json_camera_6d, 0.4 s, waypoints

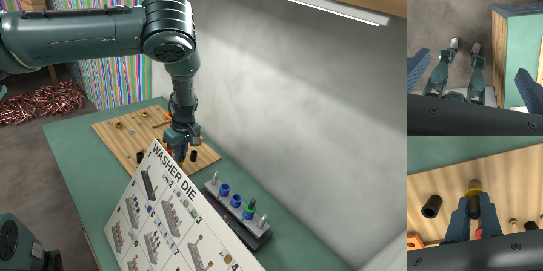R -78 69 811, -12 77 62, -75 34 -57, 14. L -703 -345 620, -12 78 62, 94 -12 33, 110. Base. Camera 637, 12 -78 -62
{"right": {"position": [-0.078, 0.069, 0.811], "rotation": [0.652, 0.535, -0.537, -0.748, 0.339, -0.571], "gripper": 0.014}, "left": {"position": [-0.703, -0.345, 0.620], "rotation": [-0.329, -0.616, 0.716, 0.937, -0.115, 0.331], "gripper": 0.110}, "base": [0.000, 0.000, 0.000]}

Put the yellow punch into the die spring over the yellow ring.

{"right": {"position": [-0.076, 0.056, 0.801], "rotation": [0.658, 0.530, -0.536, -0.743, 0.342, -0.575], "gripper": 0.006}, "left": {"position": [-0.703, -0.345, 0.619], "rotation": [-0.329, -0.616, 0.716, 0.937, -0.115, 0.331], "gripper": 0.110}, "base": [0.000, 0.001, 0.000]}
